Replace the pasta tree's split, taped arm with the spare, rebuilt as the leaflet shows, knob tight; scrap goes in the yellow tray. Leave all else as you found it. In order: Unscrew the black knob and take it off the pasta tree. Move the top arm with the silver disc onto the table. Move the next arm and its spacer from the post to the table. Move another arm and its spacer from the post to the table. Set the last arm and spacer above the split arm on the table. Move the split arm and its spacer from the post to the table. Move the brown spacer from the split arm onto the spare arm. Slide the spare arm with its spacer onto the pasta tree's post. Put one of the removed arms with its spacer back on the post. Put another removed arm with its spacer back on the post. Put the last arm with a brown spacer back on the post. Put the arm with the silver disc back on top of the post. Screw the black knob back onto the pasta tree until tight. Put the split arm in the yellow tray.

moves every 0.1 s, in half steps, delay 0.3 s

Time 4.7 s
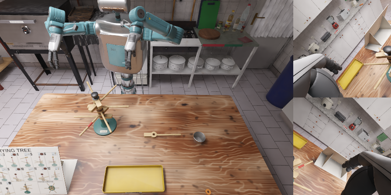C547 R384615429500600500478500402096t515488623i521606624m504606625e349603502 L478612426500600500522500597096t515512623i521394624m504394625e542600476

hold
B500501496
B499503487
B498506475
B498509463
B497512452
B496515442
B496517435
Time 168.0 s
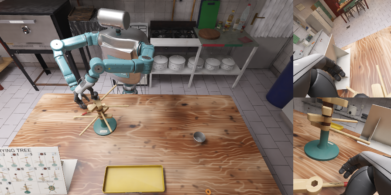C547 R383725448544590504507500400056t516511625i522582626m504582625e327647525 L413657398500600501584500554048t508482623i521419626m504419626e497628441

L499502524500492500500t508508501
L508502523499492499500t506511501
L517504517500492500500t503512501
L523504511500492500500t500514501
L528504506500492500500t496514500e527492501
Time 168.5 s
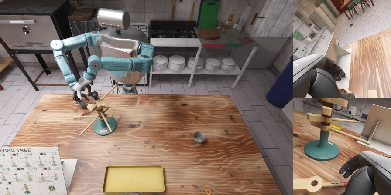C547 R383725448544590503507500400056t516511625i522582626m504582625e327647525 L410657403500600500580500560044t518478624i521419626m504419626e496627441

L531502500500492500500t493513500
L537502497500492500500t492510500
L541500496500492500500t491506500
L535500504500492500500t489501500
L524500513501494499500t490497499
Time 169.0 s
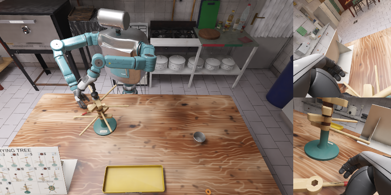C547 R383725448544590503507500400056t516511625i522582626m504582625e327647525 L415657406500600500576500565058t525492624i521419626m504419626e502625441

L513500513t497493500
Lt501493500
L500500500500500500500
L500500500t502497500
hold
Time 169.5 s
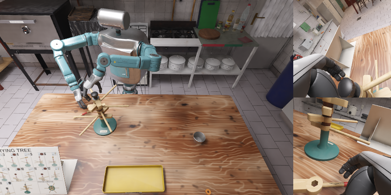C547 R383725448544590503507500400056t516511625i522582626m504582625e327647525 L422658407500600500572500569058t512492624i521419626m504419626e509625442

R503502500 L499500499
R516514501 L493502490
R531526503500498500500 L487504482
R544536501500496500500 L489502472
R548538503 L493500467
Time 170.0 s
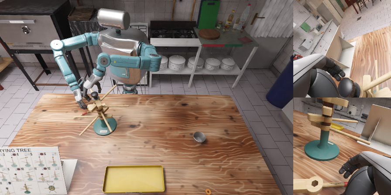C547 R383726448543590503507500400056t516511625i522582626m504582625e327647524 L422657407500600500572500569054t515488624i521419626m504419626e509625442

R545538503500498500500 L494502466t499493501
R535532501 L490502470t500489501
R525524500 L484500479t502487501
R516514501 L479500484t504486500
R507506501 L475500491t506487500
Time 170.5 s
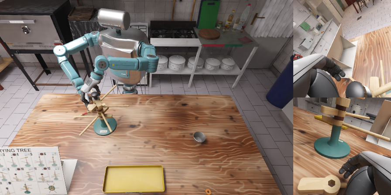C547 R395735449543590505510500400056t516511625i522582626m504582625e331657521 L420658400500600501572499569063t512497624i521419626m504419626e504626441

L470500499t508490500
Rm501500500 L470500507t508494500
L475500514t508499500
L482502521t507503500
L490502524t506507500e503490503
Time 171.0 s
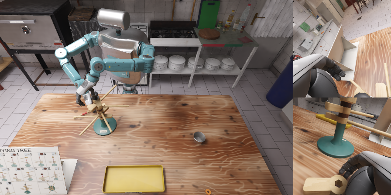C547 R398737449543590504510500400056t516511625i522582626m504582625e332662520 L415658396500600500572500569046t512480624i521419626m504419626e498627441

L497502525t504510501
Rm500501500 L506502525t502513501
Rm499500500 L514504523t499515501
L521504516t496516501
L527504507t493516500
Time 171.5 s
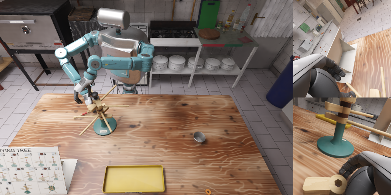C547 R398738449543590504510500400056t516511625i522582626m505582625e332662520 L411658402500600500572500569043t522477624i521419626m504419626e497625442

L531502500t491514500
L530502490t490509499
L527500482t489504500
L518500479t488497500
L511500475t488492500
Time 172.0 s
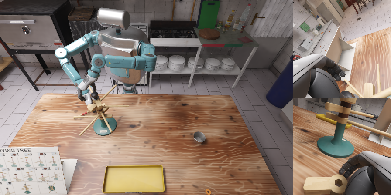C547 R398737449543590504510500400056t516511625i522582626m504582625e332662520 L416658405500600500572500570062t524496624i521419626m504419626e502625441

L503502475t490489500
L494502475t494487500
L486500480t499487500
Rm501501500 L482498484t503489500
L477500491t505492500
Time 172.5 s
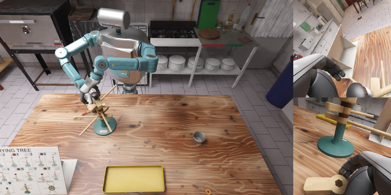C547 R398737449543590504510500400056t516511625i522582626m504582625e332662520 L420658400500600500572500569062t508496624i521419626m504419626e504626441

L475500500t507495500
L469500503t507497500
R500500500 L466502508t508500501
L467502530t508503501e483488506
Rm499500500 L476500549t504504501
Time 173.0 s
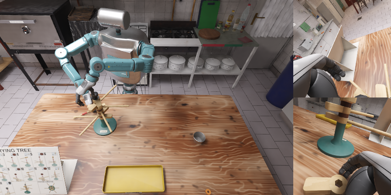C547 R398738449543590505510500400056t516511625i522582626m505582625e332662520 L414658397500600500572500569048t509482623i521419626m504419626e498627441

L508498557t500504501
L545500548
L569500521t498502500
L571500497500496500500
L544500490500484500500
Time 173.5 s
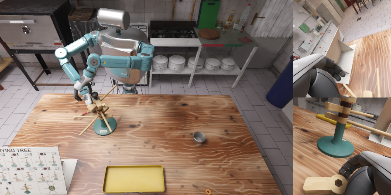C547 R398738449543590504510500400056t516511625i522582626m504582625e332662520 L411658407500600500572500569052t517486625i521419626m504419626e496624442

L516500496501468499500
L501500499501448499500e479474507
L500500500500434500500
L500498500500428500500
L499500501500426500500
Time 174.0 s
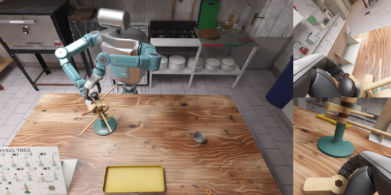C547 R398738449543590504510500400056t516511625i522582626m504582625e332662520 L422658407500600500559500581053t515487625i521419626m504419626e508624442

L497500500500424500500
L500500500500430500500e439480513
L500500500499456499500
hold
L500500500500498500500
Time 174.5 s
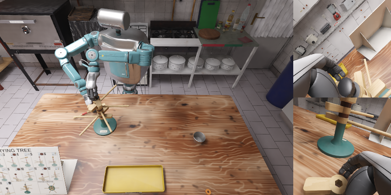C547 R398738449543590504510500400056t516511625i522582626m504582625e332662520 L422658407499600500496500600054t515487625i521419626m504419626e495618444

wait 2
Rm501500501
Lt500495500i500505500m500506500
hold
Lt500495500i500505500m500506500
Lt500496500i500506500m500506500
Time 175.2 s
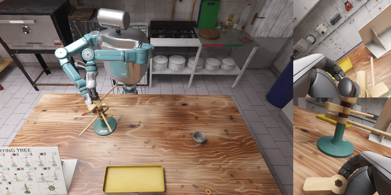C547 R398738449543590504510500400056t516511625i522582626m504582625e332662520 L422658408500600500483500598054t515487625i521419626m504419626e490616445

Lt500496500i500506500m500506500
Rm499501500 Lt500496500i500506500m500506500
Lt500501500i500506500m500506500
Lt500501500i500501500m500506500
Lt500492499i500506499m500503499
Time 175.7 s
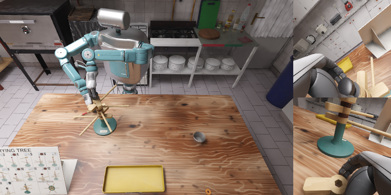C547 R398737449543590504510500400056t516511625i522582626m505582626e332662520 L422658408500600500483500599039t515481625i521427626m504428626e490616445

Lt502475494i500514496m500506497
Rm500501500 Lt503464488i499522493m500510495
Lt502471491i499518494m500509496
L500502500500508500500t503471491i499520494m501511496
L501504499500522500500t503469490i499521493
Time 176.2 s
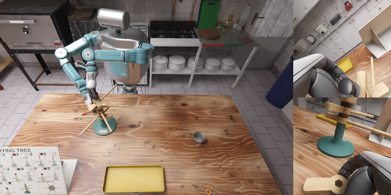C547 R398737449543590504510500400056t516511625i522582626m504582625e332662520 L422658407500600500483500599034t515480625i521431626m504432626e490616445

L501504499500542500500t503468490i499522493
L499504499501560499500t502465488i499524492m501512496
Rm499500500 L499504499501572499500t501461485i499526490m501513495
L499504499500576500500t500461485e558520493
L500504500500578500500t498461485
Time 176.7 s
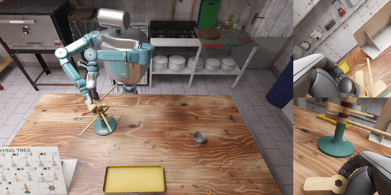C547 R398737449543590504510500400056t516511625i522582626m504583625e332662520 L423658408500600500499500600032t518479624i521431625m504433625e495617444

L500504500500578500500
L500504500501562501500
L499504501501532501500t493462485i502527490
L499504501
Lt490463486i502528490
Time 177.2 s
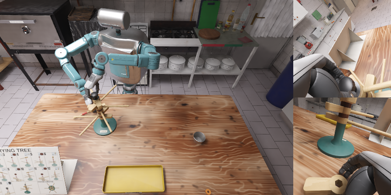C547 R398737449543590504510500400056t516511625i522582626m504582625e332662520 L423658407501600500562500579030t522478624i518431625m503434625e508623442

L499504501500502500500
Rm501500500 Lt489462485
hold
Rt500505500i500495500m500495500 Lt495480495i501514496m501506498
Rm500495500 Lt501500500i499500500m500501500
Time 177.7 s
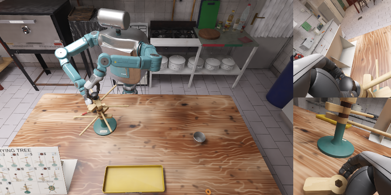C547 R398737449543590504510500400056t516511625i522582626m504582625e332662520 L423658407500600500571500570030t523478624i520431625m504435625e509625442

Ri500495500 Lt501501500i500499500m500499500
Rt499504500i500495500m500495500 Lt500501500i499499500m500498500
Rt499504500i500494500m500495500 Lt499501500i500498500m500498500
Rt500504500i500494500m500495500 Lt499502500i500498500m500497500
Rt500504500i500494500m500495500 Lt496506500i501493500m500490500
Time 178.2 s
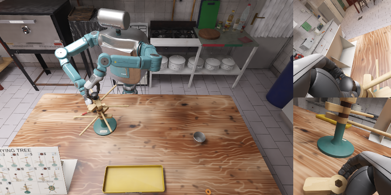C547 R398738449543590504510500400048t516515625i521578626m504578625e332662520 L423658407500600500571500570033t524480624i520429626m503434625e509625442

Rt500499500i500499500m500495500 Lt494505500i501495500m501490500
Rm500495500 Lt494502500i501497500m501493500
Rt500504499i499495499m500500499 Lt495499500m500499500
Rt501512498i499491498m500499499 Lm500501500
Rt501518497i499489498m500498499
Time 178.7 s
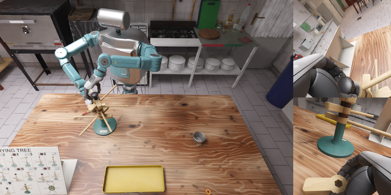C547 R398738449543590504510500400039t515518625i522572626m504572625e332662520 L422659407500600500572500570046t520484624i520423626m504424625e509626442

R500496500t501518496i500488497m500496499 L500498500
R500490500 L500496500
R496472501t502517497m500495499 L500496500500498500500
R490446501500504500500i499487497
R475426508500512500500
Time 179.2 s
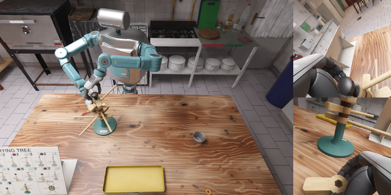C547 R398737449543590505510500400037t515519624i521571626m504571625e332662520 L422658407500600500572500570046t516483624i521423626m504423625e509626442

R453416516500524500500
R436414521499532501500 L499500501500490500500
R429414523499536501500 L499500501500472500500
R429416523500536500500 L500500500500470500500
R429418523500536500500 L500498500500484500500
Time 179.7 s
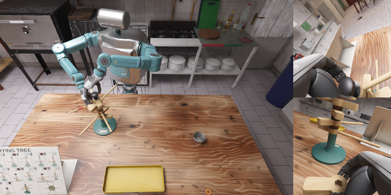C547 R392722451543590500500500400036t515519624i521571626m504570625e326655527 L422658407500600500571500570046t516483624i521423626m504423625e509625442

R429418523499536501500e480460562 L500500500
R429416523499536501500e484460561
R429416523499536501500e490466555
R429416523500536500500e493468552
R431418521500536500500
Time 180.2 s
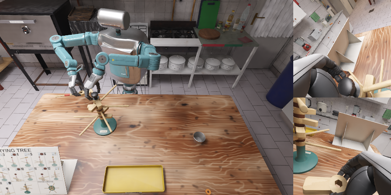C547 R373700456540590484467498406036t515519624i521571626m504570625e318646545 L422658407500600500559500581046t516483624i521423626m504423625e507624442

R431418521499536501500
R431416521500536503500
R431416521500536503500
R429418523500536500500
R428420521500536500500
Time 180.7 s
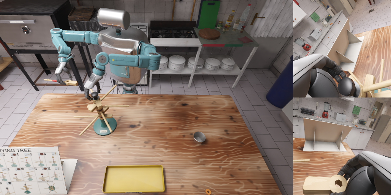C547 R354677462532590470437497422036t515519624i521571626m504570625e317638559 L422658407500600500559500581045t516483624i521423626m504423625e508623442

R425422521499536501500
R424424523499538501500
R419432524499538501500e506476508
R415442525500538503500
R419456524500534503500
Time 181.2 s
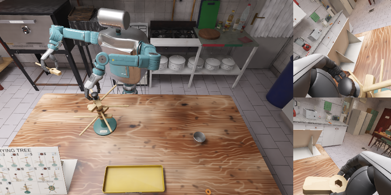C547 R334655467520590461415496447036t515519624i521571626m504570625e317633565 L422658407500600500559500581045t516483624i521423626m504423625e508623442

R434474518499528501500
R456488513499518501500
R480496506 L500500500
R494500500501502501500
hold
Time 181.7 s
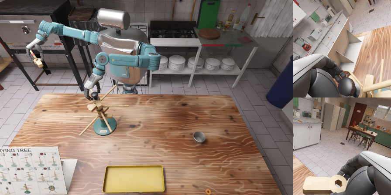C547 R312642474506590456403495477036t515519624i521571626m504570625e318629566 L422658407500600500559500581045t516483624i521423626m504423625e508624442

R501500499
Lt500495500i500506500m500505500
hold
Li500506500m500505500
Rt500517497 Lt500501500i500506500m500505500
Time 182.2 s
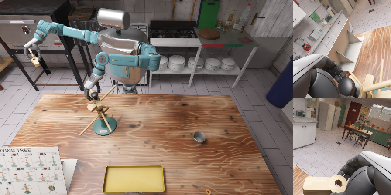C547 R310641474503590456402494481036t515519624i521571626m504570625e318629566 L422658407500600500559500581045t516483624i521423626m504423625e507624442

Li500503500m500505500
Li500501500m500505500
Lm500505500
Lt500492499i500507498m500502499
Lt501477495i500517495m500507497
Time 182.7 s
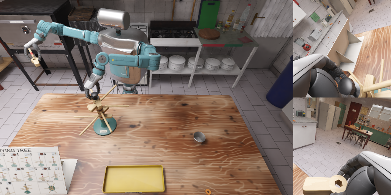C547 R310641474503590456402494480036t514519624i521571626m504570625e318629566 L422658407500600500559500581037t515482625i521429626m504431626e507624442

Lt503464489i499525492m500511495
L500500500500508500500t503462486i499526490m501513494
L500502500500522500500t504462486i499527490m501514495
L500504500500532500500t503462486e514506500
Rt503517497 L500504500500536500500
L499504501500528500500t499462486m501512495
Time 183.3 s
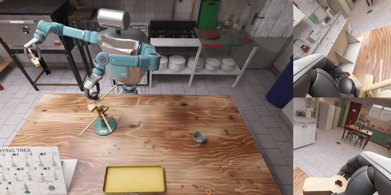C547 R310641474503590456402494480036t514519624i521571626m504570625e318629566 L422658407500600500562500578031t516479624i521431625m504433625e508624442

hold
L499504504500506500500t495462486i499528490m501510496
hold
hold
L497504506500520500500t494462486
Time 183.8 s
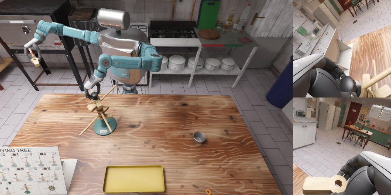C547 R310641474503590456402494480036t515519624i521571626m504570625e318629566 L423658407500600500577500564030t522479624i521431625m504436625e510626442

L497504506500534500500
L497504506500528500500t493462486
hold
hold
Lt492462486
